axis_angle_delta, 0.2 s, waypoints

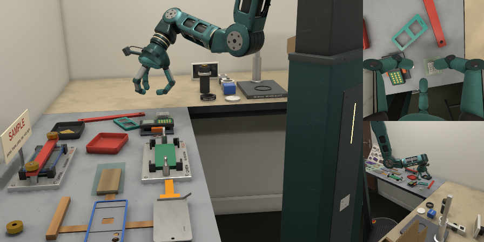R 438 133 95, 16 13 -98, 18 -98 -10, 44, tips 0 -30 137, 26 15 137, -26 15 136. Base. Camera -597 905 441, 71 -62 -33, -67 -74 -4

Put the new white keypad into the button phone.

position: -1.0 -3.5 -2.6; rotation: -0.51 0.53 0.68 9.6; gripper: 4.3; index: 0.0 0.0 0.0; middle: 0.0 0.0 0.0
base: 0.0 0.0 0.0
